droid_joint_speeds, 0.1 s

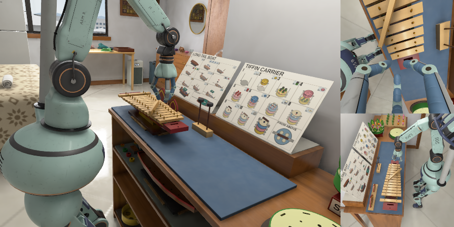R joints 0 3 125 -1 45 48, 352 -1 209, 0 -1 -100, 68 -73 1, 32, tips 0 -24 147, 21 12 147, -21 12 147. Torso joints 289. Base. Camera -144 -860 501, 49 80 -34, 86 -50 7

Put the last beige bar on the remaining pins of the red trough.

[-0.64, 0.27, -0.20, -0.17, -0.02, 0.45, 0.77, 0.000, 0.000, 0.000, 0.000, 0.000, 0.000, 0.000, 0.000, 0.000, 0.000, 0.000, 0.000, 0.00]
